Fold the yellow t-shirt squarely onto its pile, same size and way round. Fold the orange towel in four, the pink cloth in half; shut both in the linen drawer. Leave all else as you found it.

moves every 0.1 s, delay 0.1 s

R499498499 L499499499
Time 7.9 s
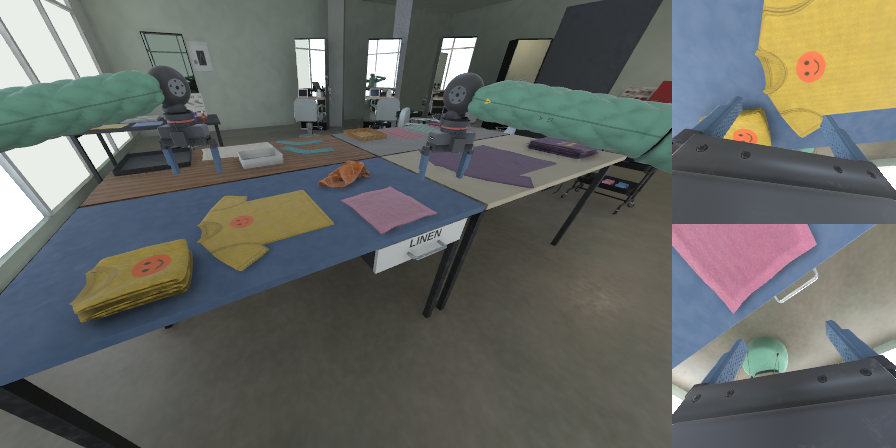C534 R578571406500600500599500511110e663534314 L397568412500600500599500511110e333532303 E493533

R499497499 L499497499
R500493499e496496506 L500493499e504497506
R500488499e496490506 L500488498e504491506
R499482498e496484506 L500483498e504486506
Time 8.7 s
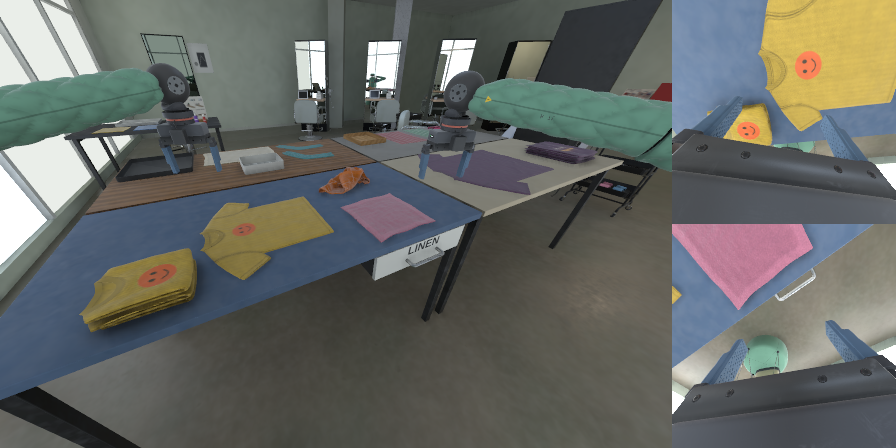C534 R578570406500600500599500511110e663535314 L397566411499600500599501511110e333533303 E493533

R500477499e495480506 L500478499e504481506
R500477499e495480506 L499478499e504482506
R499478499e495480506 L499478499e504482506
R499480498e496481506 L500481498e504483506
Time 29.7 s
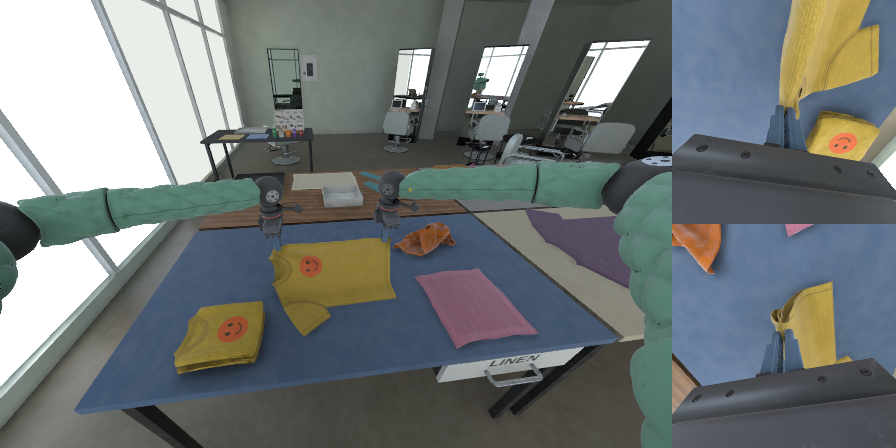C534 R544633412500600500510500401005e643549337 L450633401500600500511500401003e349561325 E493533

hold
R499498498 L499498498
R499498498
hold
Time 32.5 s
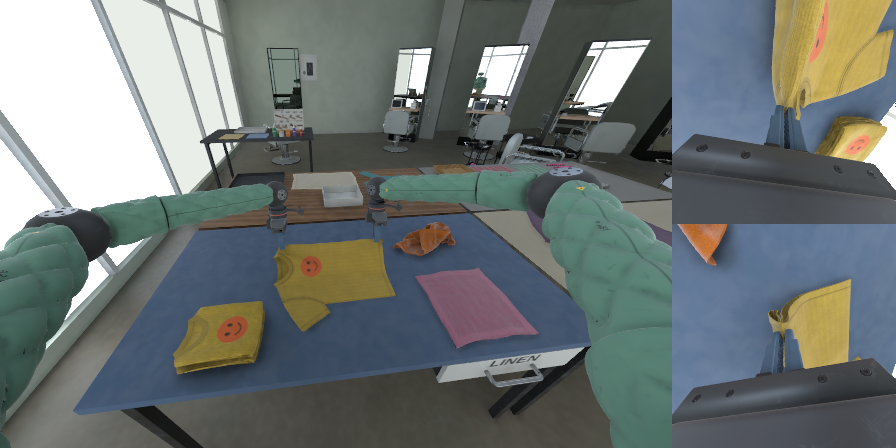C534 R542650431503596473510473404005e622559352 L448650421503596473510473404003e367572336 E493533

R497513514496499500500 L497513514495500499500e530513516
R497513515496500499500 L498513514495500499500
R498513514496500499500e463517515 L498513514496500500500
R497513514497500499500 L498514515497500500500
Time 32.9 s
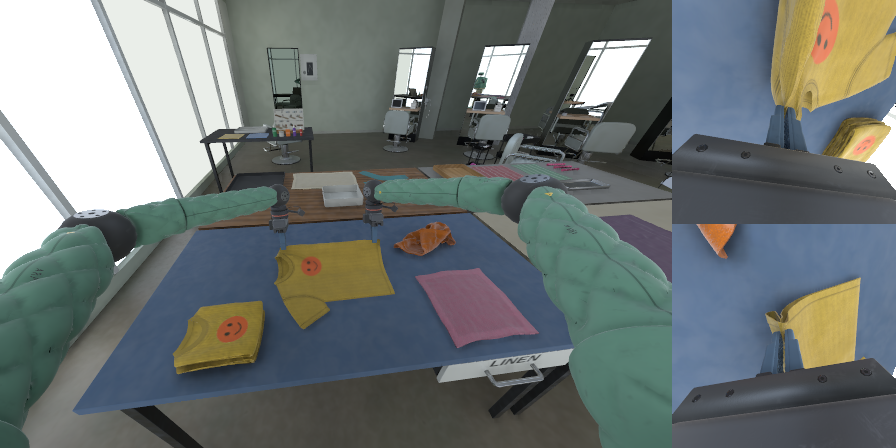C535 R541657438504594466510466407005e612565357 L447657428504594466510466406003e375576341 E493533

R498513515498500499500 L497514515497500500500
R498514514497500500500 L496514514497500500500
R497512515497500500500 L498513514498500500500
R498513515498500499500 L497513515498500500500
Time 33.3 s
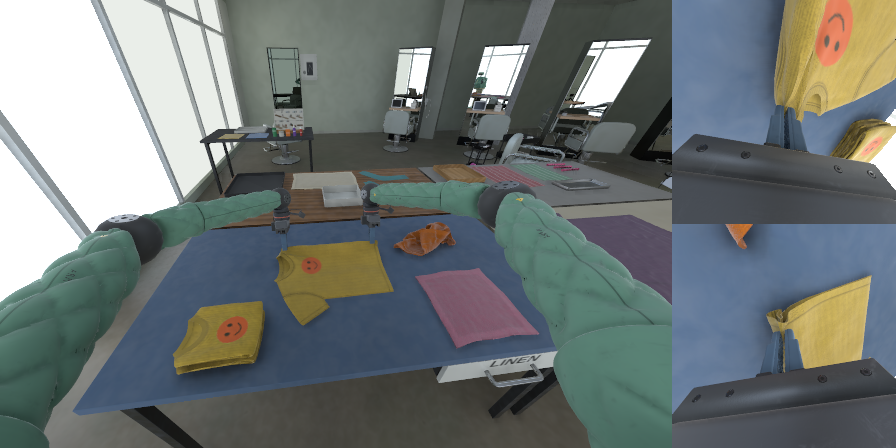C535 R540664445504592461510461408005e602570361 L446664435504592461510461408003e385581344 E493533

R498511516498500499500 L497511516498500500500
R498509516498500499500 L498510516498500500500
R497509517 L497509517
R497507517 L497507516
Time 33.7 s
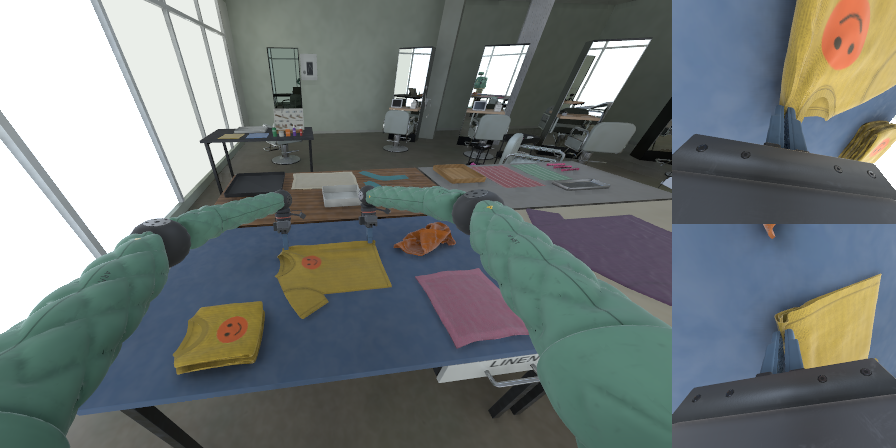C535 R540669453505591458509458410005e589577364 L445670443505591458510458410003e398586348 E493533

R498504513 L497504512500500500500
R499501508 L498502507
L498500502
R500498498
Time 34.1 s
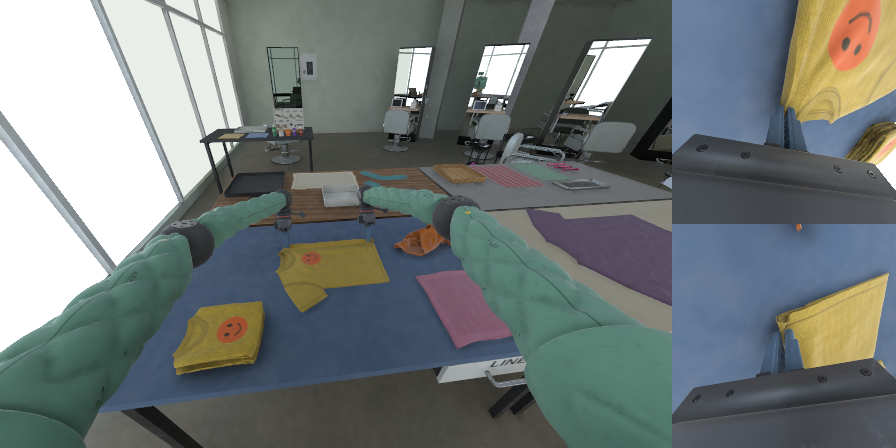C535 R539672458505591458509458410005e577581365 L445672448505591458510457410003e411589350 E493533

hold
hold
hold
hold
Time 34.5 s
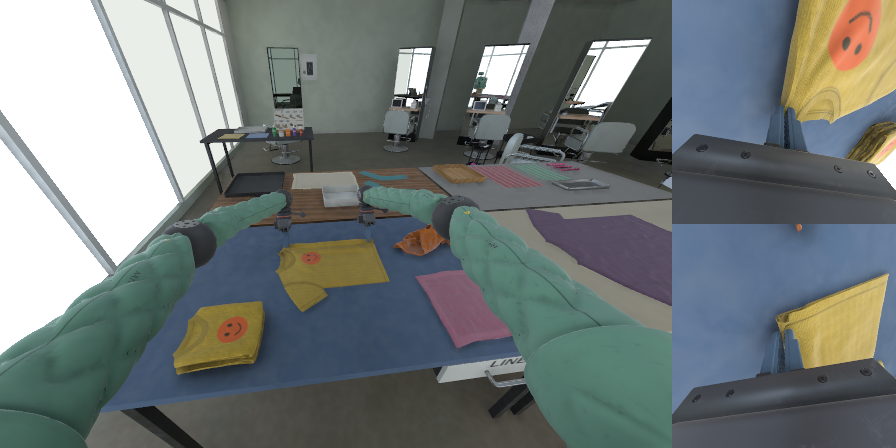C535 R539672459505591458509458410005e577582366 L445672449505591458510458410003e412589351 E493533

R499498498 L499498496500500500510
R499498498499499500511 L499497496500500500513
R499497498
R499497498500500500519 L499498497500500500508
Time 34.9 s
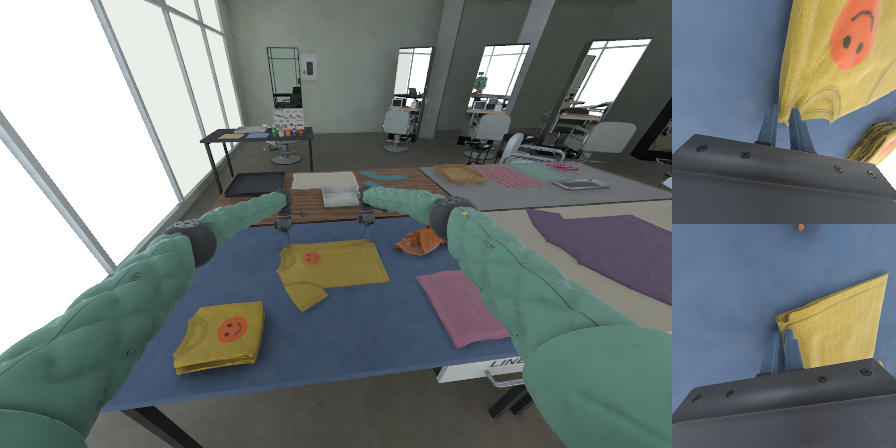C535 R539672459505590457510457410011e575582366 L444672449505591458510458410016e412589351 E493533

hold
R500498498 L500497496
hold
hold
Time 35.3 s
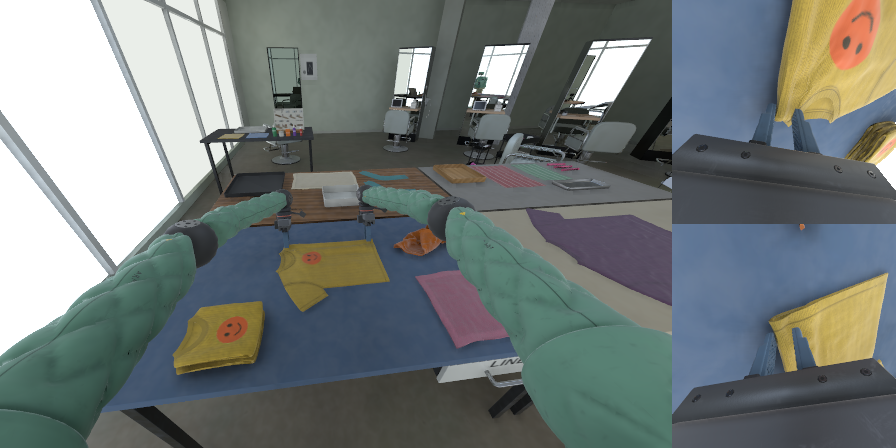C535 R539672459505590457510457410024e574582366 L445671449505590458510457410024e412589351 E493533

hold
hold
R500495500 L499496499500501500500
R499492503500500500504 L498493502500501500504
R499487503 L499488501
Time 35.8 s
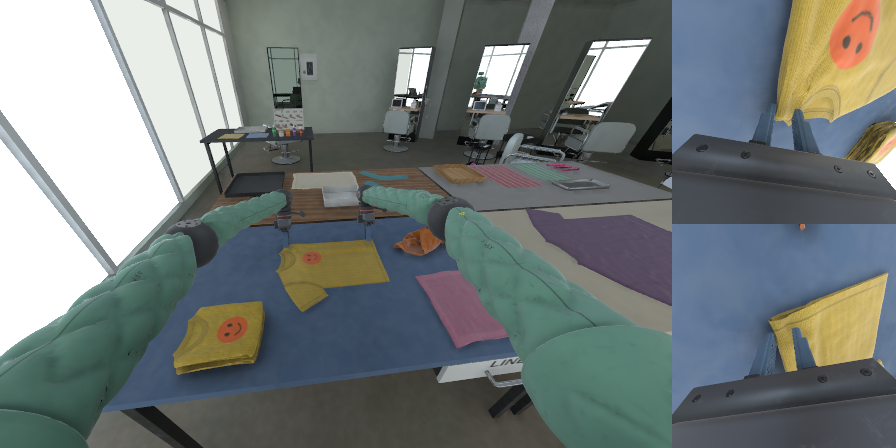C535 R539671460505590457510457410024e574583366 L444671450505590458509457410024e414589351 E493533

R499483501501500500507 L499483499500500500507
R500479499502500500500 L499480498501500501500
R501477497503500500506 L500478496503500501505
R500477493504500500500 L499477492505500501500e490489499
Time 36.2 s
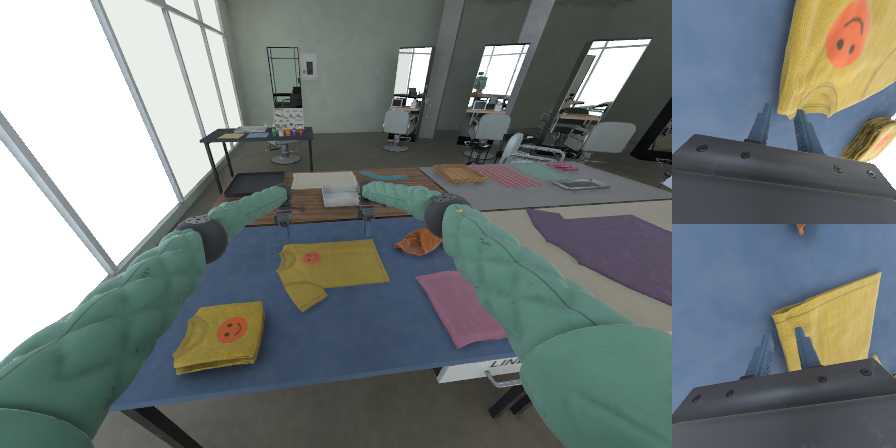C535 R538665462504591458510458410031e573580366 L445666452504590458509457410031e418587352 E493533

R500477490506500500500 L499476489506500500500e481486498
R500477488507500501503 L500477488506500500504
R503480483508500501500 L501481483508500501500
R503485477509500501500 L503485476509500501500
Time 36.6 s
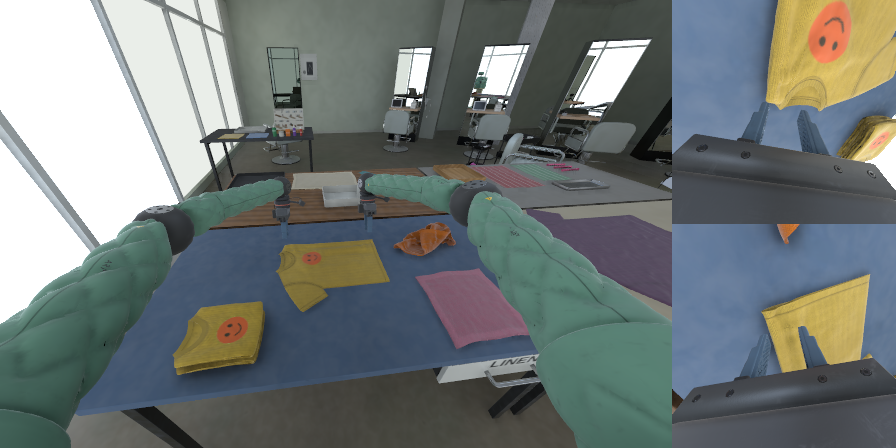C535 R539656459504594466510466407040e588570364 L445656449503594465509465407040e400578349 E493533

R504490467510500502500e540486489 L504490466510499501500
R504495457510500502500 L504495457511499501500e457495482
R505497451511500502500 L504498452511500500500e457495478
R505499451511500502500 L505499451511500500500e462498478
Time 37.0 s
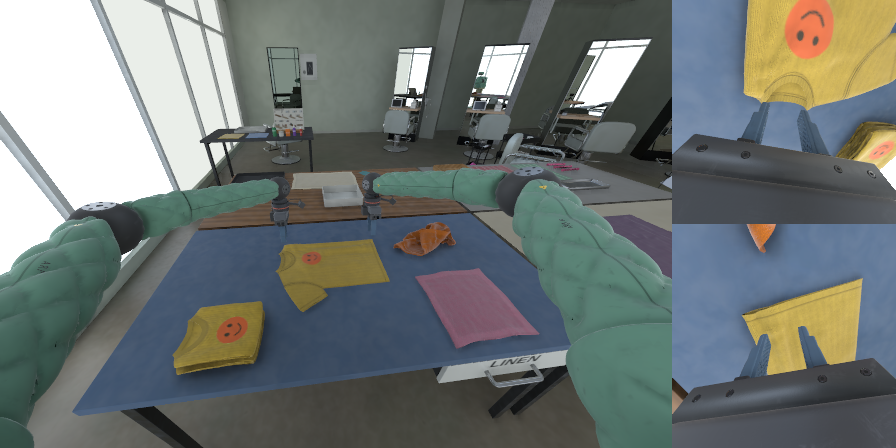C535 R540652446503598481511480403040e611560357 L446652436501598481511481402040e376571341 E493533

R505501457509500501500 L505501456509500500500e472500483
R504505463506500501500 L504505463506500501500
R504511468505501501500 L503511468505500501500
R503516472504500501500 L503516472504500500500
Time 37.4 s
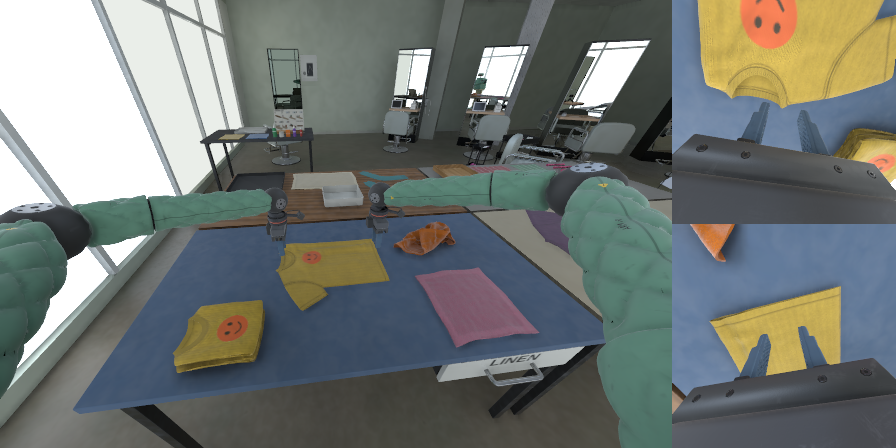C534 R542652428501600495511495401040e630555348 L448652418500600495510495401040e360568333 E493533

R502518477503500500500 L502519476503500500500
R502513484502500500500 L501514483502500500500
R500507490 L500507491
hold
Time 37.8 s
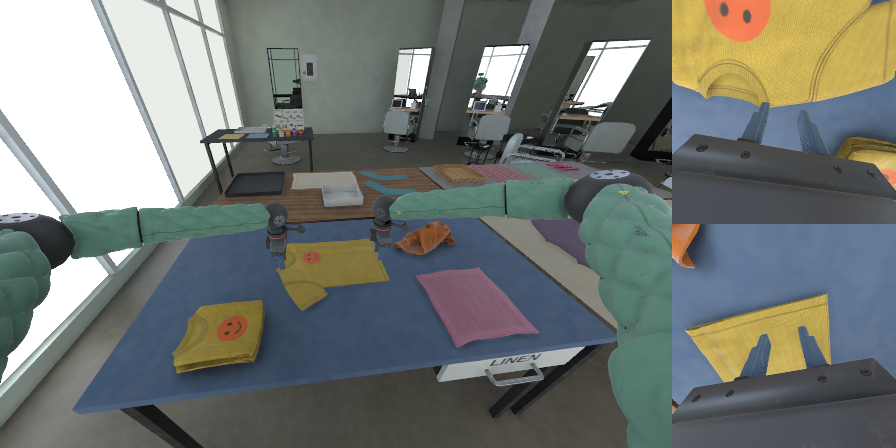C534 R543659419501600500511500401040e636558344 L449659409500600500510500401040e355571329 E493533

hold
hold
R500501499 L500502498
R500504499 L500505498
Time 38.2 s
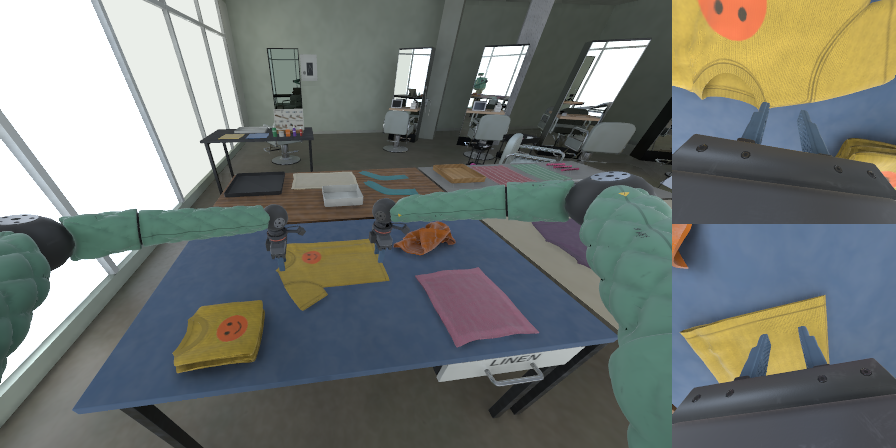C534 R543660418500600500511500401040e636558344 L449660408500600500510500401040e355571329 E493533

R500509499 L500510498
R499512499 L500512499
R499513499 L500514499
R500513499 L500513499
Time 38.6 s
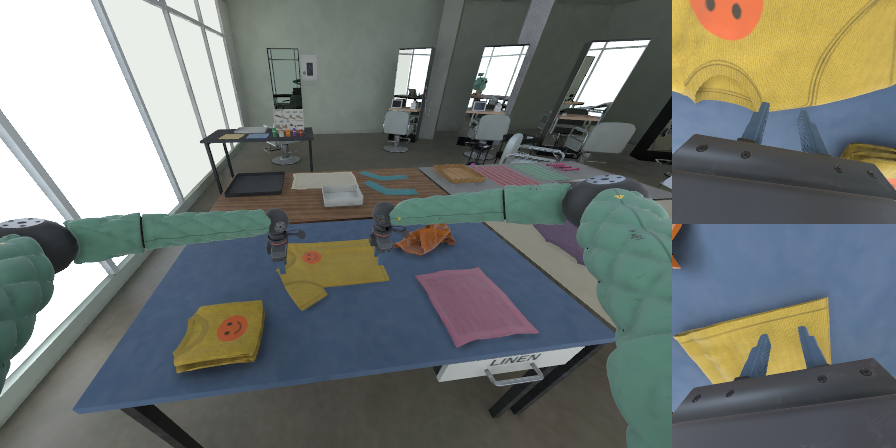C534 R543665418500600500511500401040e635560344 L449665408500600500510500401040e355574329 E493533

R500513498 L500513498
R500512498 L500513498
R500509499 L500510499
R499506499 L500506499
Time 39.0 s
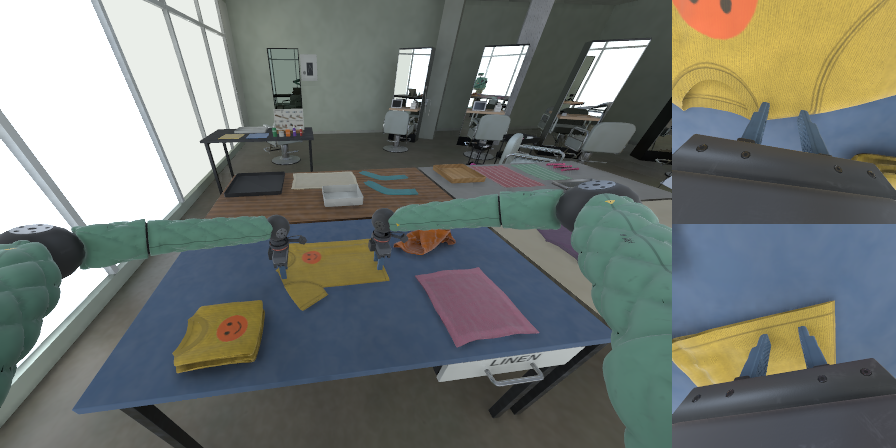C534 R544671418500600500511500401040e635564345 L449671407500600500510500401040e356578329 E493533

R499503498 L500503499e506503504
hold
R500498499
hold
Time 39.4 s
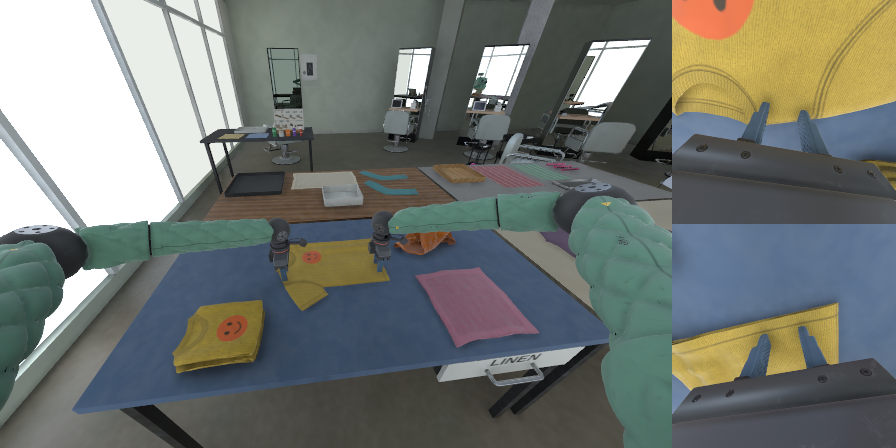C534 R544673417500600500511500401040e634565345 L450673407500600500510500401040e357578329 E493533

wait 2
R499499499 L499499499
R499500499 L499500499
R500501499 L499501498
R500501499 L499502498
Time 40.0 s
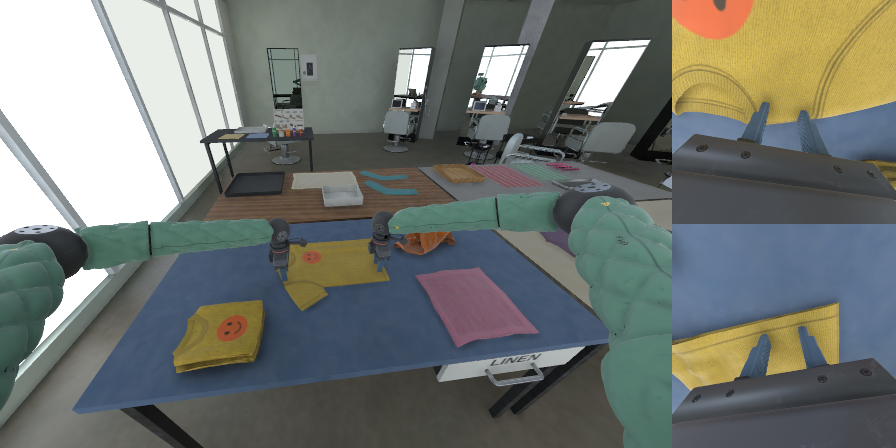C534 R543673418500600500511500401040e634565345 L450673407500600500510500401040e357578330 E493533

R500501499 L500502499
R499501499 L500502499
R499502499500501501495 L499502499500499500495
R499502500 L499502500
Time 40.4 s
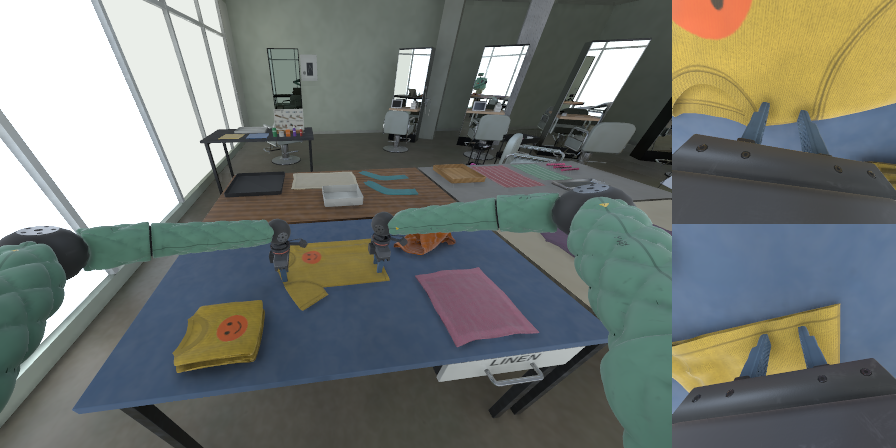C534 R544674418500600500511500401040e634566345 L450674408500600500510500401040e357579330 E493533

R500502501500500500490 L499502501500500500493
R500501501500500499490 L499502501
R500501501500500500497 L499502501500500500497
R499501501 L499502501
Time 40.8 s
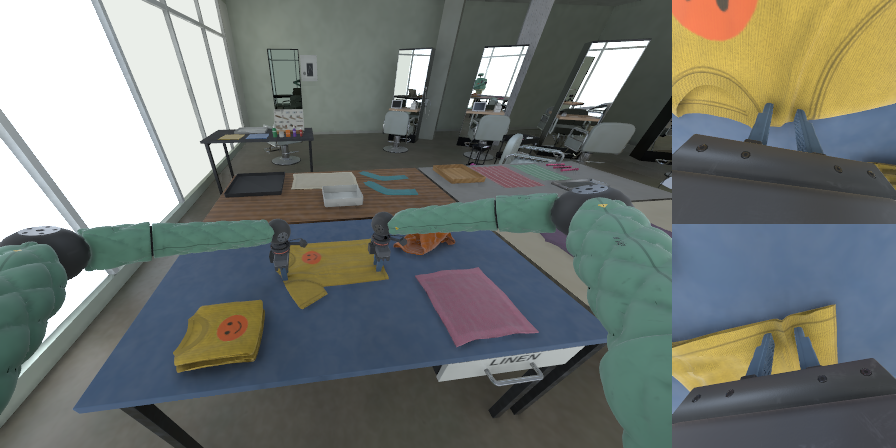C534 R543674419500600500510500401029e633566346 L450674408500600500511500401031e357579330 E493533

R500501501500500500496 L499502501500500500496
R500501501
R499501501500500500496 L499501500500500500496
R499501501 L498501501
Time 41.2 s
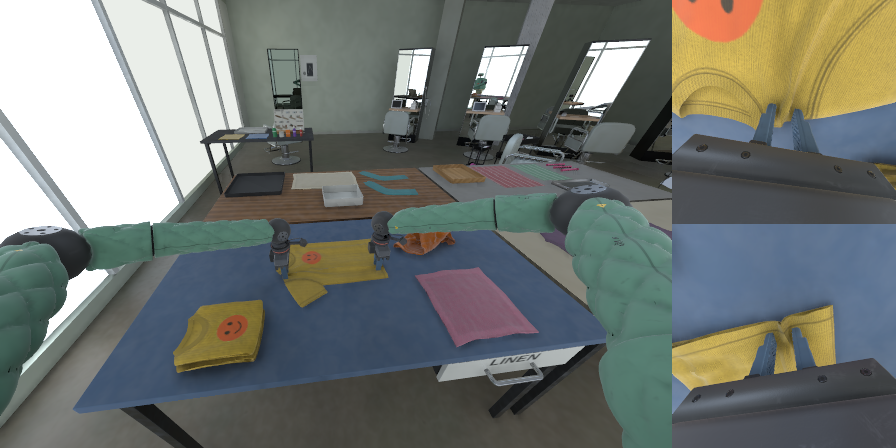C534 R543674420499600500511500401023e633566346 L450674409500600501511501401024e358579331 E493533

R499501501501500500495 L499502501500500500496
L499502501
R500501500500500499496 L499501500500500500495
R500501501 L499502500
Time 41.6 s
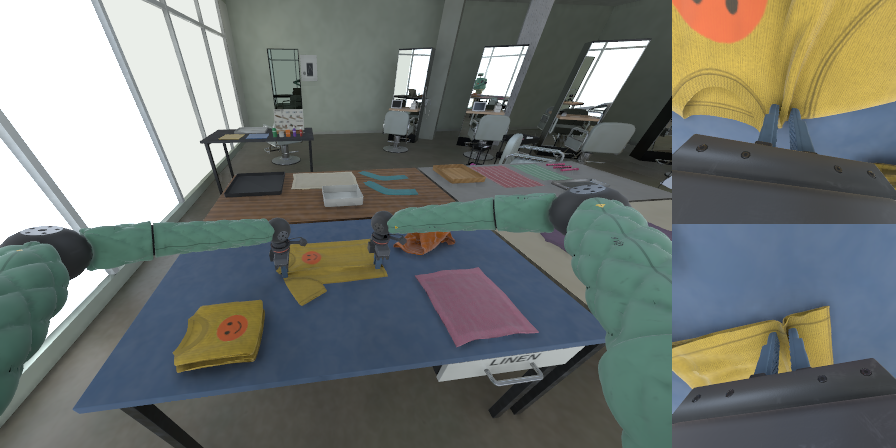C534 R543674420499600500511501401015e633566346 L449674410500600501511501401016e358579331 E493533

R499501501500500500497 L499502501500500500497
R499501501
R499501501500500500497 L499501500500500500497
R499501501 L499502501
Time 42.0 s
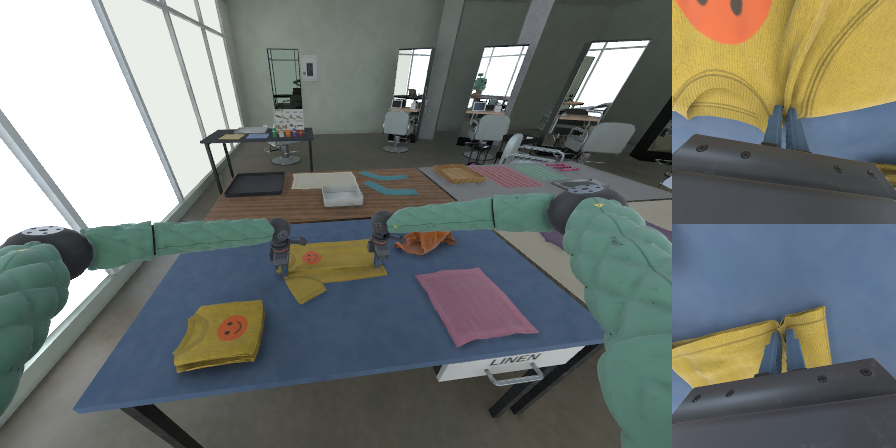C534 R543674421500600500511500401008e632566347 L449674411500600501510501401007e358579331 E493533

R500501501 L499502501
R500501501 L499501501
hold
R499501500501500500490 L499502500500500500490
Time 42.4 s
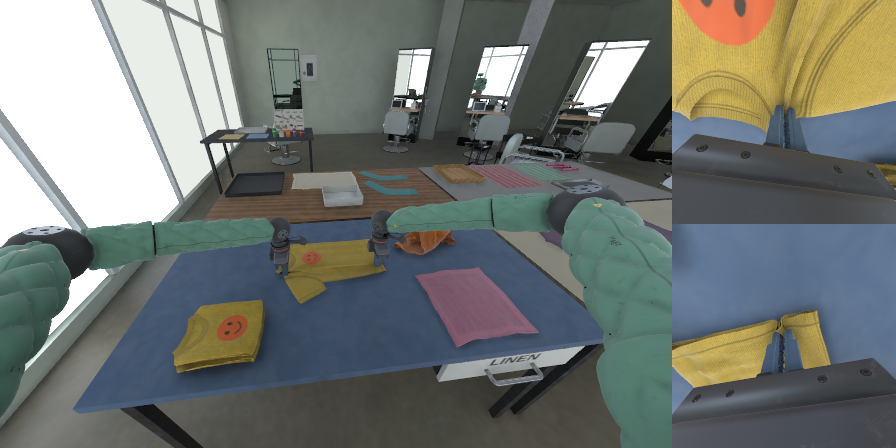C534 R543674422500600500511500401004e632566347 L449674412500600500510500401004e359579331 E493533

hold
hold
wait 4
R500496500 L499496500
R500491501 L498490501
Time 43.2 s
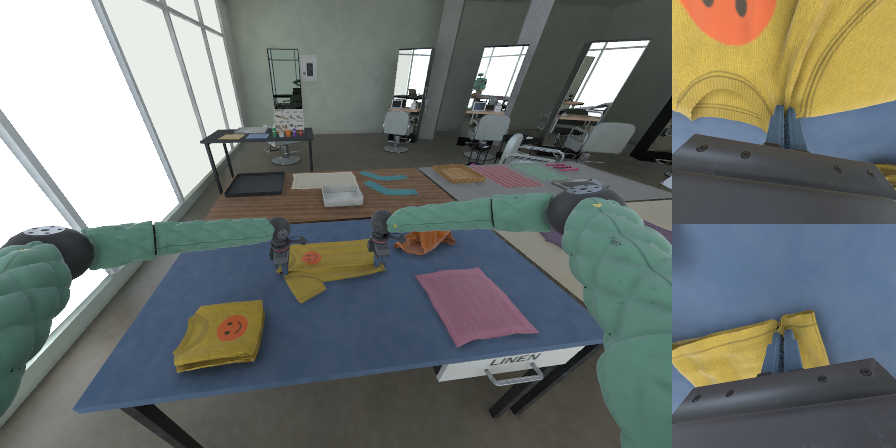C534 R543674422499600500510501401004e632566347 L449674412500600500510500401004e359579331 E493533

R499483502500500499500 L498483503
R499476503 L498476504500499500500
R499473504 L498474505
R499475505 L498476505e507491506
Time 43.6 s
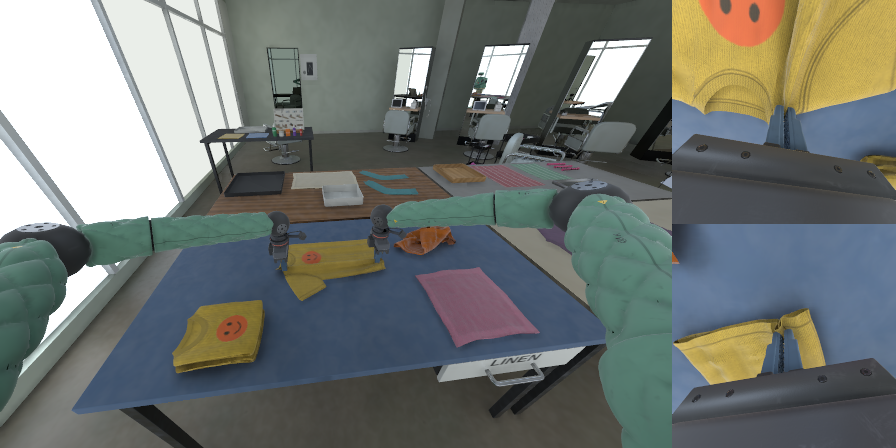C534 R543668423500600500511500401004e633563346 L449668413500600500511500401004e358576330 E493533

R498476508 L498477507
R498477510 L498476510
R498478511 L498478511
R498478511 L498479512
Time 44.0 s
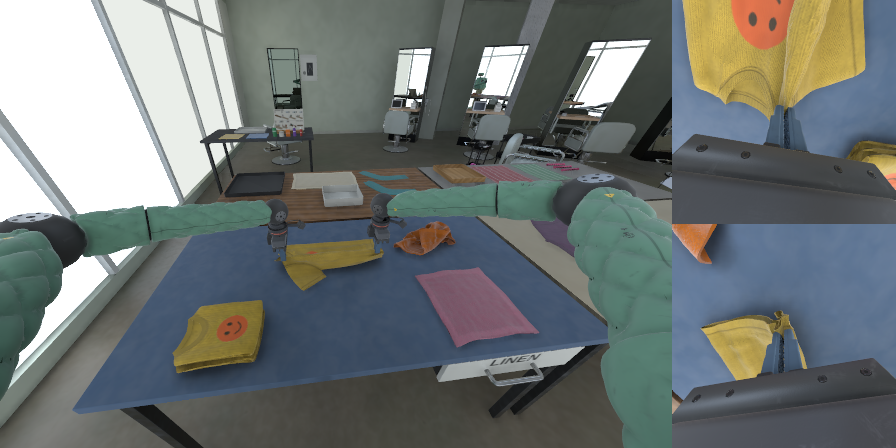C534 R543658427500600500510500401004e632560346 L448658417500600500511500401004e358571331 E493533

R497477513e484495510 L497478513
R497479513e482495511 L497479513
R497480514 L497480514
R498481514 L497482514
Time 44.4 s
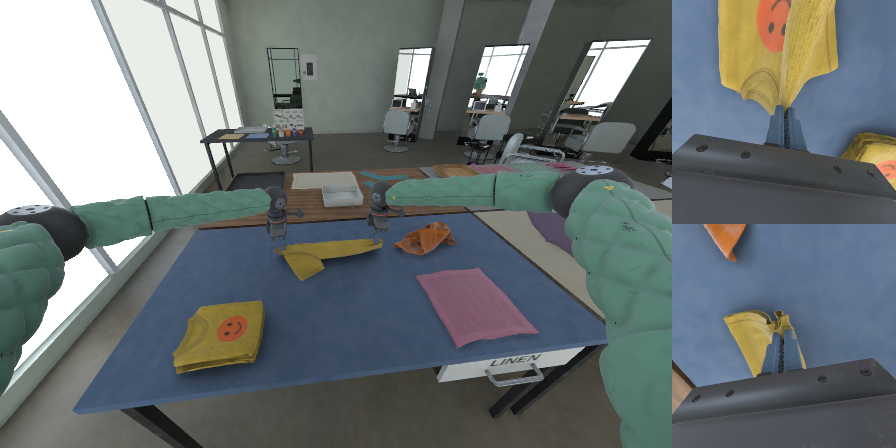C534 R542649433500600500511500401004e629556348 L448649423500600500511500401004e360568333 E493533

R498480516 L498481515e516494511
R498482517 L497482516
R497483517 L497483518
R497485517 L497486518
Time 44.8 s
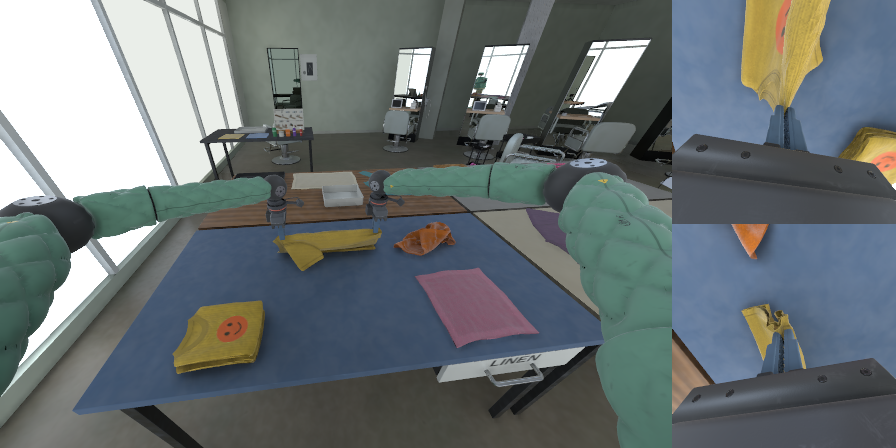C534 R541642440500600500511500401004e626553350 L447642430500600500511500401004e364565335 E493533

R496486519 L496486519
R497487519 L496487519
R497488520 L497488520
R497489520 L497490520
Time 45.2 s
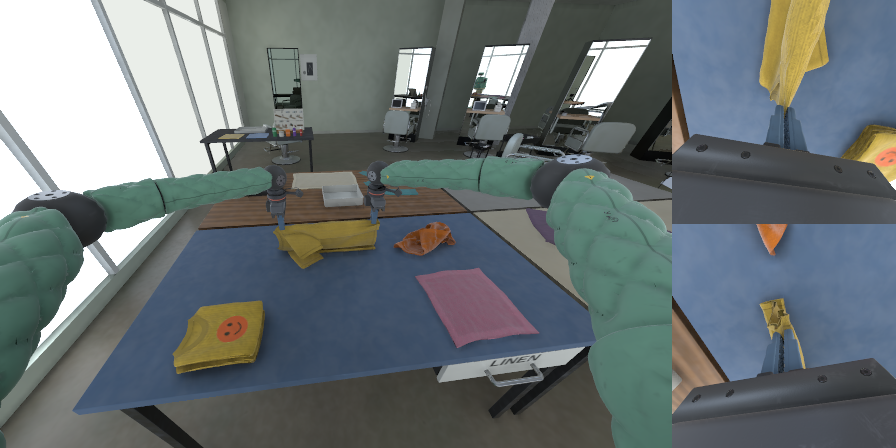C535 R540637449500600500510500401004e620552353 L446637439500600500511500401004e369563338 E493533

R497492516 L497493516
R498495511 L497495511
R498496505e484508507 L498496505e516502509
Re485505507
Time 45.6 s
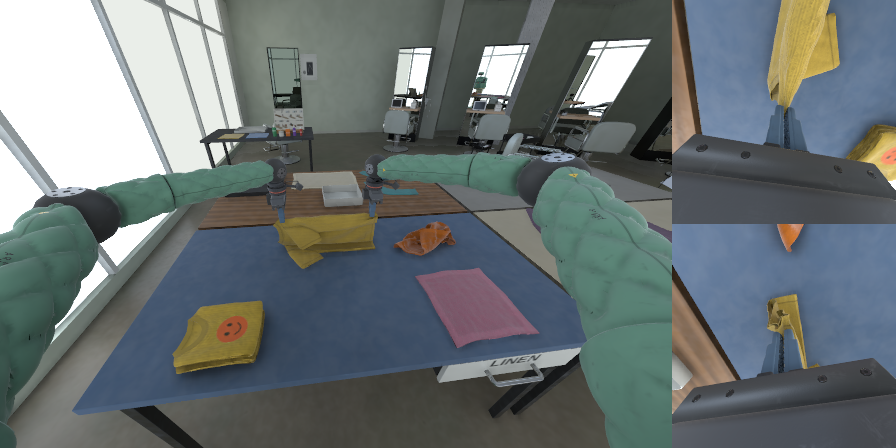C535 R539634456500600500511500401004e615553355 L445634446500600500511500401004e374563340 E493533

hold
hold
hold
R500499499
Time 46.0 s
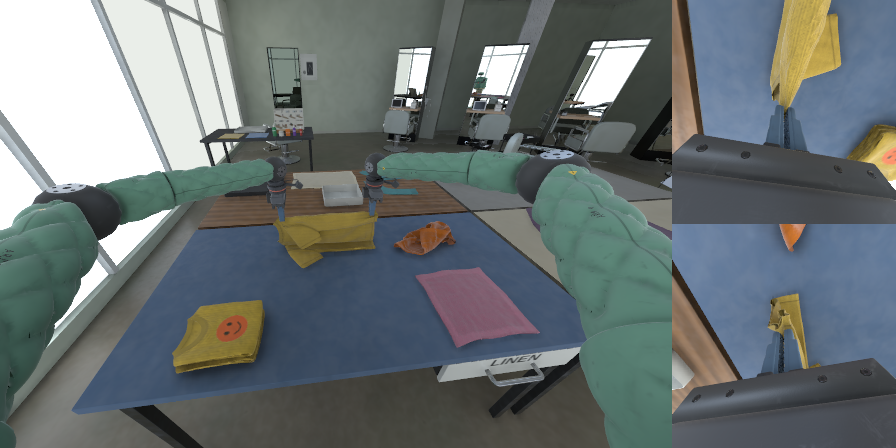C535 R539633457500600500510500401004e614551355 L445633447500600500511500401004e374561340 E493533

R500499500
R500499500 L499499500
hold
hold
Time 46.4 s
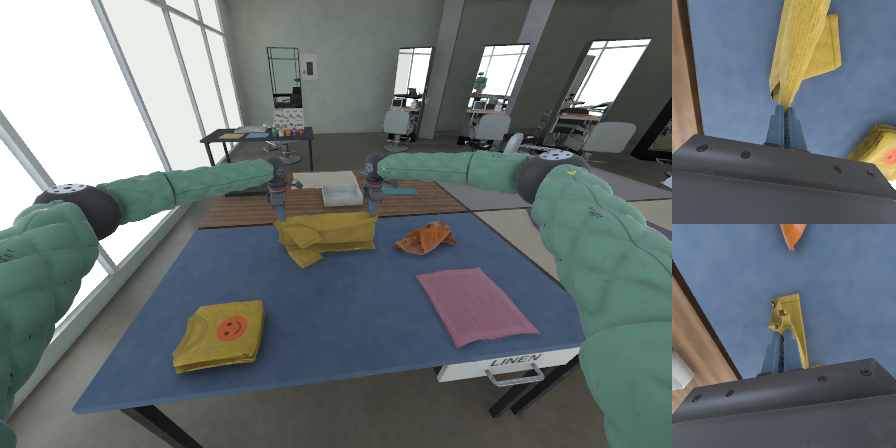C535 R539633457500600500511500401004e614551355 L445633447500600500511500401004e374562341 E493533

hold
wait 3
R500500495501500500500 L500500494501500501500
R501502490503500500500 L501502489503500501500
R502503485505499500500 L501504485505501501500
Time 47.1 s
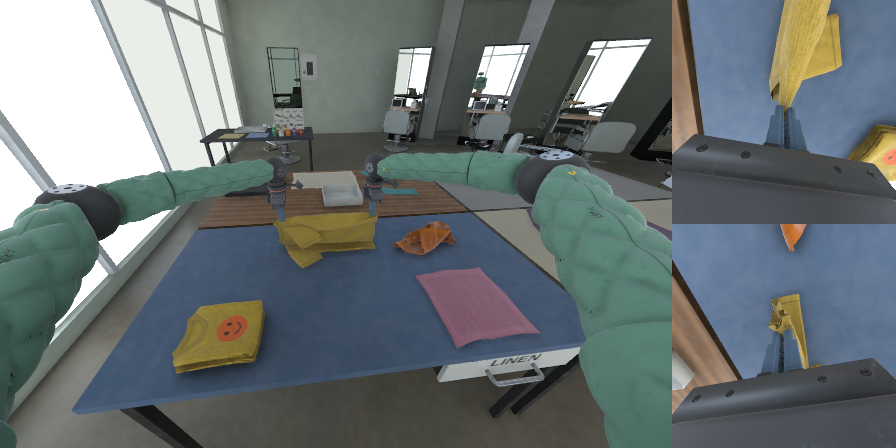C535 R539634457500600501510501401004e615551355 L445634446500600501511501401004e374562340 E493533

R502504482507499501500 L501505482507501501500
R501507482507500501500 L501507482507500501500
R501509484507500501500 L501510484507500500500e493506496
R501512485506500501500 L501513485506500500500
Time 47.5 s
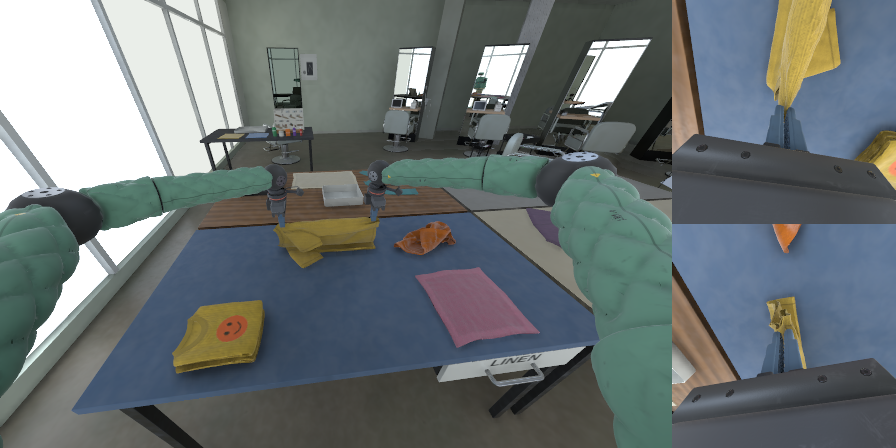C534 R540637450499599510511510401004e623551351 L446636440498599510510510401004e366562336 E493533

R501513486506500501500 L500513486506500501500
R502514487506500501500 L500514486506500501500
R501513487506500501500 L501514487506500501500
R501514486507500500500 L501515486507500501500
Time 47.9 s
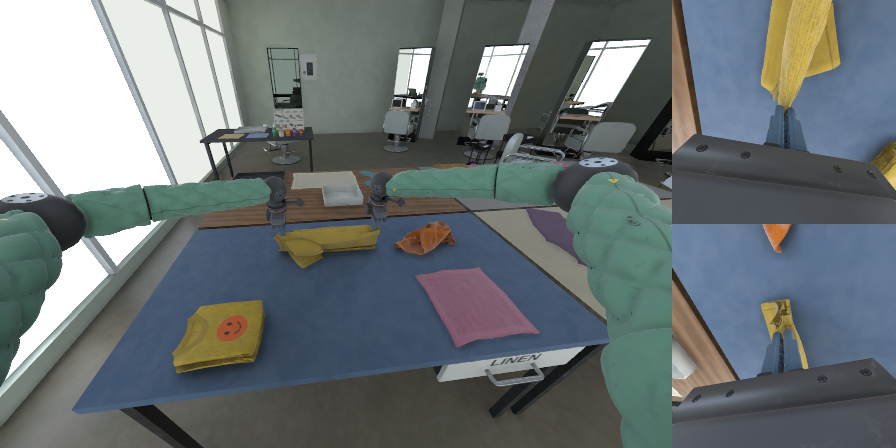C534 R541643445498598519511520403003e630553347 L446643434497598520510520403004e361563333 E493533

R501515486507500500500 L501515487507500500500
R501515486506500501500 L500515486506500500500
R501514487506500501500 L500515486505500501500
R501513487505500500500 L501514487505500501500e499507499
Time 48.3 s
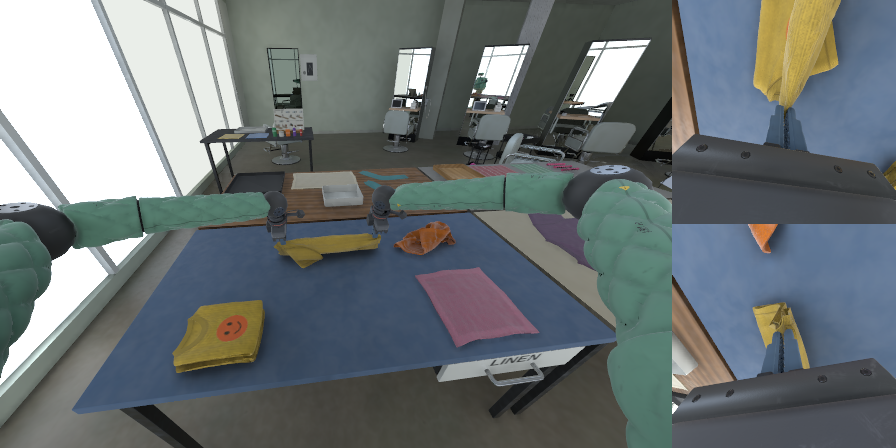C534 R542650439497596529510529405003e635556344 L447650429497596529510529405004e356567330 E493533

R501514486504500500500e499508501 L501514487505500501500
R502514486504500501500 L500513486504500500500
R501513486504500501500 L500513486504500500500
R501513486504500500500 L501514486504500501500
